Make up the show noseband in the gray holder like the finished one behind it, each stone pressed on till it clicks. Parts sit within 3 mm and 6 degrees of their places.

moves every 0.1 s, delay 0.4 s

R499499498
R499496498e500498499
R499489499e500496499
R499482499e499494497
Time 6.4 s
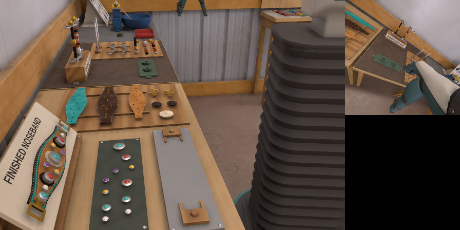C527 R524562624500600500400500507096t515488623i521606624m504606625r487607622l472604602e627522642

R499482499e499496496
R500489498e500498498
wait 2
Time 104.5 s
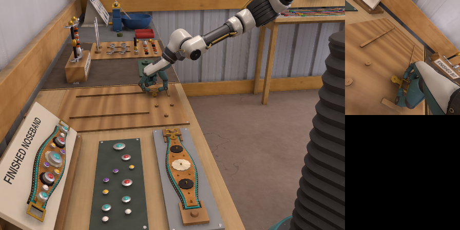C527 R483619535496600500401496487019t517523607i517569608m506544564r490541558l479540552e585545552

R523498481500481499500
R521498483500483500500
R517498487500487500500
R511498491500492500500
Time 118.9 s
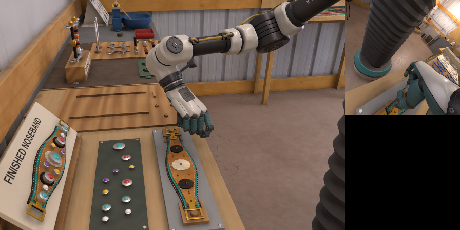C527 R515611439502600497569497427025t516519607i516574608m506543574r490540566l478539559e570549476

R475498485500520500500t499498500i500498500
R475498485501520501500t499497500i500499500
R475498484501520501500t500502499i500497499m500500499r500500499l501500499
R475498485500520501500t500501500i500499500m500500501r500500501l501500500
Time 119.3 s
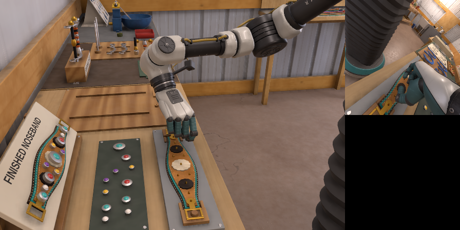C527 R507611434502600497550496414011t518529607i517568608m506543574r490540566l478539559e567551471

R477499486500520501500t501503499i501497499m500500499r500500499l500500499
R480500487500520500500t501500500i500499500m500500501r500500501l500500501
R479501486500519500500t501501500i500501500
R476502485500519501500
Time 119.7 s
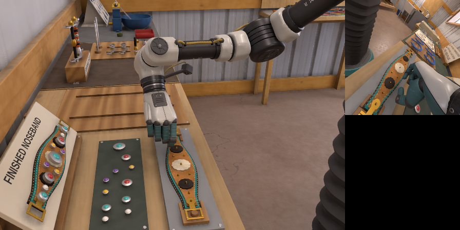C527 R495611427501600497521497402012t517527606i518565607m506543573r490540566l479539559e563553464

R473505484501520501500
R474507484501519501500
R480506487500516500500
R486503491500512501500
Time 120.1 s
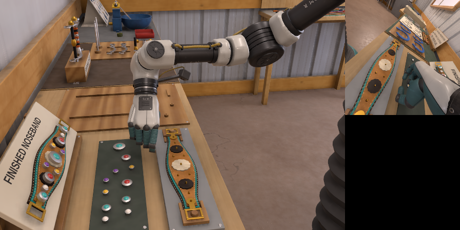C527 R487612423501600496498496400010t518528606i518564607m506543574r490540566l479539560e562554461

R493501495
hold
R501498500500500500500
hold
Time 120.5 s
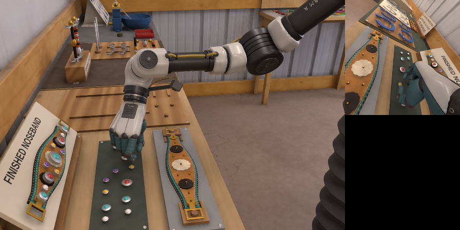C527 R477615417500600497473497404010t518529606i518565608m506543574r490540567l479539560e559557452

hold
R502506499
R502514499
R502518499
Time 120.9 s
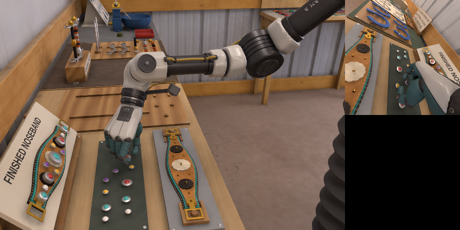C527 R475615416499600497468497405010t518529606i518565608m506543574r490540567l479539560e559557450

R501514499
R501508499
R501502500
hold
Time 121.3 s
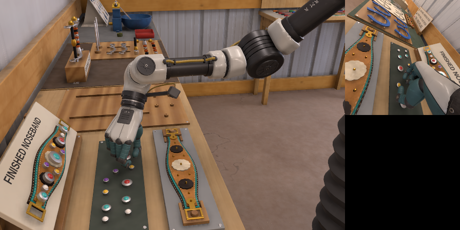C527 R475618416500600497468497405010t518529606i518565608m506543574r490540567l479539560e559557449

Rt500505500i501495500
hold
Ri500495500
Ri500495500
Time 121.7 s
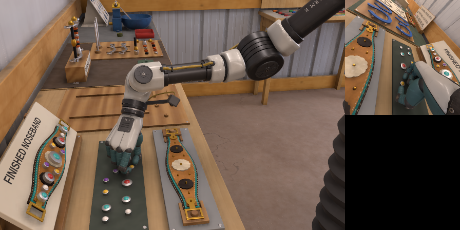C527 R475623416499600497468497405010t518529606i518565608m506543574r490540567l479539560e558557446

Rt500501500i500495500
Rt500501500i501495500
Rt500499499i500499499r500500499
Rt500503498i500497498m500500498r500500497l500500498
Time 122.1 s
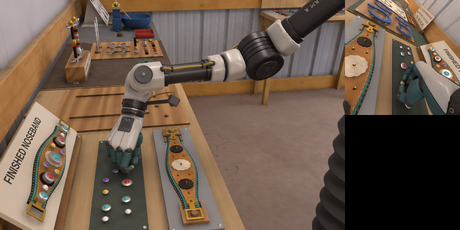C527 R475623416499600497468497405003t518533606i518560608m506543574r490540567l479539560e558557446

Ri500497497m500500497l501500497
Rt501504498i501497498m500500497r500500497
Rt500506497i501494497m500500497r500500497l501501497
Rt500504498i501495498m500500497r500500497
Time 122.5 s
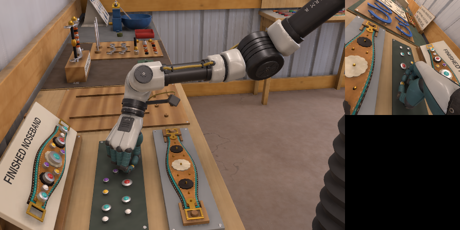C527 R475623416499600497468497405003t518532606i518557608m506543574r490540566l479539560e558557446

Rt500503499i501496499m500500497r500500497l500500498
Rm500500497r500500497l500500498
Rm500500497r500501498
Ri500496498
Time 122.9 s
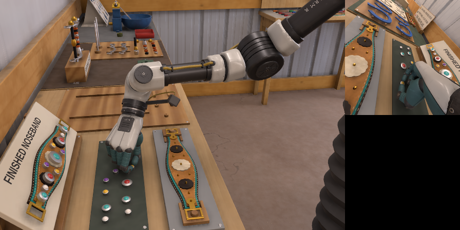C527 R475623416499600497468497405002t518534606i518558608m507543570r490540562l479540556e558557447

Rm500501498r500501499l500501499
hold
R502493500
R502482500
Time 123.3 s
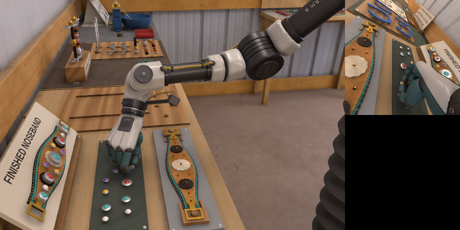C527 R475623416499600497468497405002t518534606i519558608m507543567r490540559l479540554e558557446

R504473499500501501500
R509473497500503500500
R518480494500508500500
R527489491500514500500
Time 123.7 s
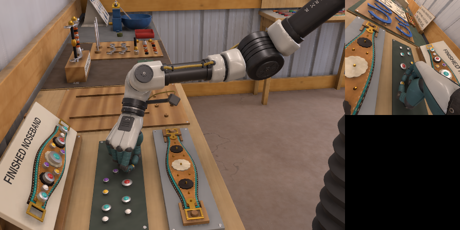C527 R475621416499600497468497405002t518533607i518558608m507544565r490541559l479541553e558558447

R535495489500518500500r499501499
R538497487500519500500t500504498i501495498m500500499l500501499
R540498486500520500500t500505497i501494497r500501498
R540499486500520500500t500506497m500501498r500501498l500501499
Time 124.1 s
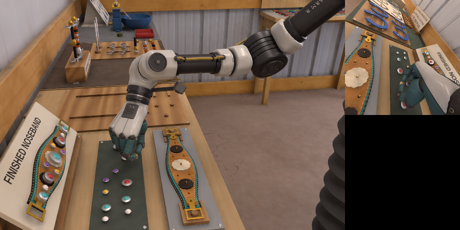C527 R479613415499600497461497408002t518533607i518558608m507544565r490541559l479541553e563559454

R540499486500520500500t501507496i502493496l500500499
R539499486500520500500t501508496i502492496
R535499488500518500500
R527499491500515500500
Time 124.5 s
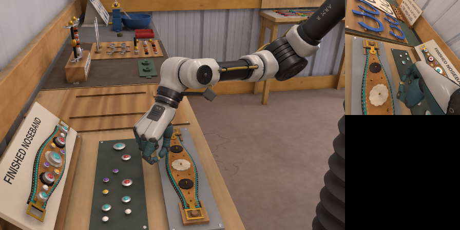C527 R494612410498600498438497421002t518533606i518558608m507544564r490542557l478542552e579564463

R517499494500510500500
R508499497
Rt501505497i500494497
Rt501503498i500496498
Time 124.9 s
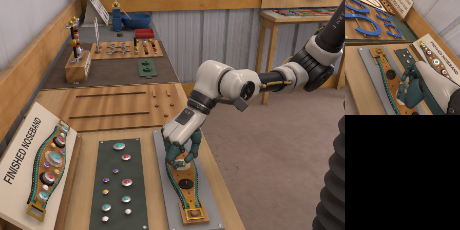C527 R508612405497600498420497440003t518534606i519558608m507545563r490543556l478542551e596571460

Rm500499501r500500501
Rt500503498l501500501
Rm500499502
R500499498
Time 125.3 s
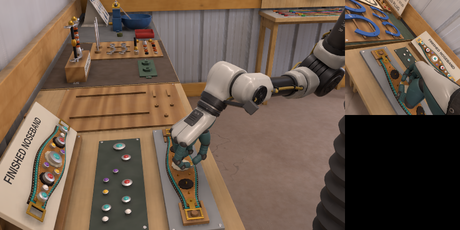C527 R512612405497600498417497445003t518534607i519558608m507545563r490543556l478542551e602574457

hold
R500500498
hold
hold
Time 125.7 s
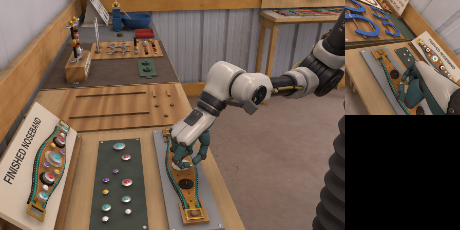C527 R511612405497600499417497445002t518533607i519558608m507544564r490542557l478542552e602574457

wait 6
R500505499
R499511499
R500514499
R500510499
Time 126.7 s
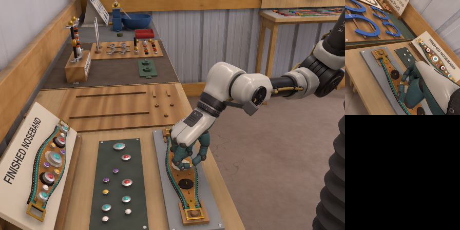C527 R511613404497600498417497445002t518533607i519558608m507544565r490542557l478542552e602574456

R500505499
R500501499
Rr500500501
hold
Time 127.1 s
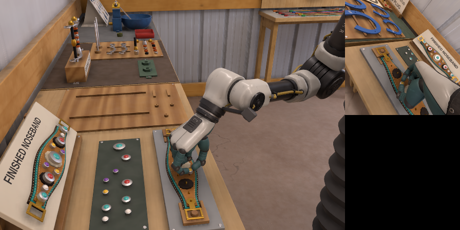C527 R511617404497600498417497445002t518533606i519558608m507544565r490542557l478542552e603575455

hold
R501504499t501507496i501492495l500499501
R501508499t501513493i502487492
R501511499t503519489i504482488r500500499l500500499
R501514499t503521488i504480487m500501499
Rt502522487i503479486m500501498r500501498
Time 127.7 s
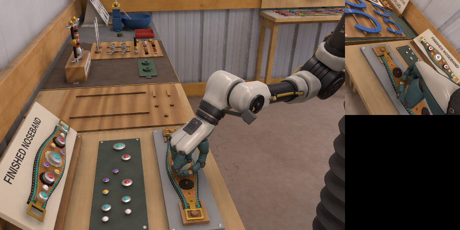C527 R511618404497600498417497445002t518533606i519558608m507544565r490542558l479542552e603575454

R500512499t503522487
R500506499
R500500499
R500498499
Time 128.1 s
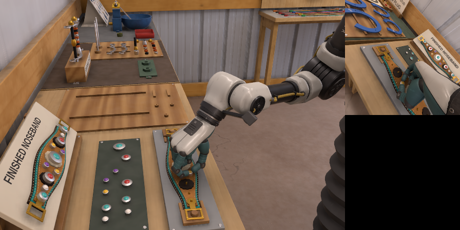C527 R511618404496600498417495445002t518534606i519558607m507544565r490542558l478541552e604575454

hold
hold
R501499499500500500500
Rt502521487i504480486m500500499l500501499
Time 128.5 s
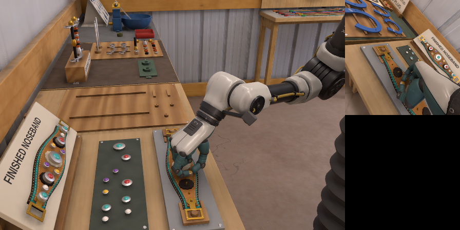C527 R511618404497600498417496445003t518534606i519558608m507545563r490543556l478541552e603575454

Rt502521486i504480485
Rt502517490i504483489r500500499
Rt501509495i502491495
Rt501500500i500499500m500500501r500500501l500499501
Rt500498500i500502500r500500501
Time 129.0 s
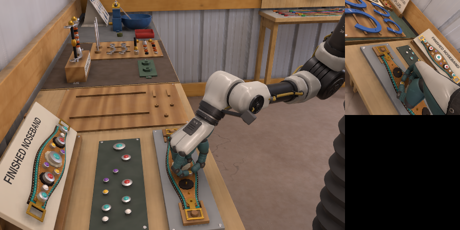C527 R511618404497600498417497445002t518534607i519558608m507545563r490543556l478542551e603575454

R501500499t500495500i499505500
Rt500494501i499508500m500499503r500499502l500500501
Rt500498500i499506500m500499506r500498504l501498503
Ri499502500r500500504l501499503
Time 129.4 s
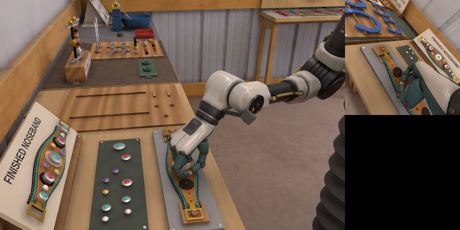C527 R511618404497600498417497445003t518533607i519558608m507545563r490543556l478542551e603575454

Ri500500499m500500506r500500504l501499505
R500494499m500500505r500500503l501499504
R500486499m500500504l501499504
R491482501m500500503r500500502l500500502
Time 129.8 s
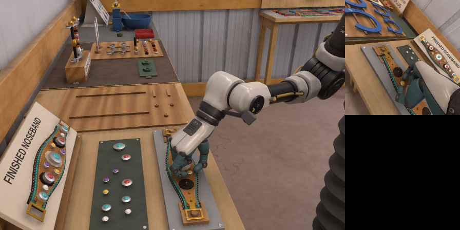C527 R511618404497600498417497445010t518529607i518565608m507544567r490542559l478540553e603575454

R476486503500499500500l500500502
R461492506t499499500r500500502
R451496508500498500500r500499501
R446498508i500501500
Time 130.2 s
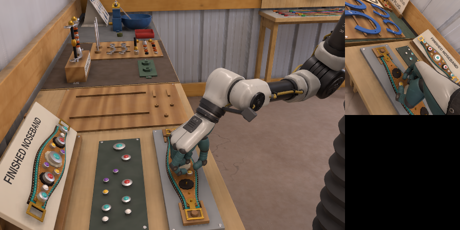C527 R511615404497600498417497445009t518530607i518564607m507544573r490542563l479539558e603574455

R444499508500498500500r500499501
R446500508
R447502509500498501500
R453504508
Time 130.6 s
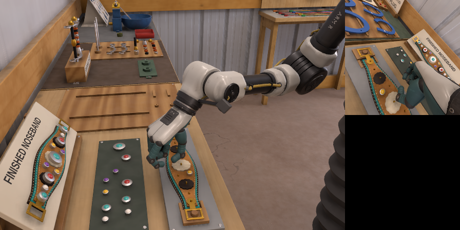C527 R495613407498600498418497443010t517529607i518564607m507544574r490541565l479539560e590572456

R463505506
R478503503
hold
hold
